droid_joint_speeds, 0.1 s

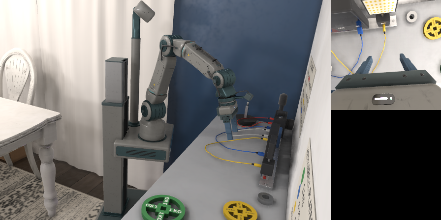R joints 49 14 1 97 9 55 -32, 431 -373 168, 27 -10 -96, -35 -94 0, 80. Torso joints 377. Base. Camera 231 -1399 599, -7 94 -33, 99 10 6

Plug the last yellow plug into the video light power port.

[0.03, -0.09, -0.01, 0.04, 0.01, 0.07, -0.07, 0.28, 0.000, 0.000, 0.000, 0.00]
